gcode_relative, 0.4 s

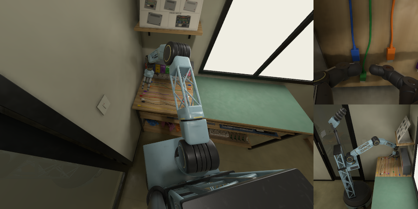R 910 93 797, 3 13 -99, -90 43 3, 13, tips 0 -20 158, 30 125 157, 0 17 160, -30 125 157. Base. Camera 11 188 1625, 56 -12 -82, -21 -98 0

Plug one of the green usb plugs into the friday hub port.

G91 G1 X1.1 Y2.1 Z-1.2 A0.5 B-0.1 C-1.0 S13.4
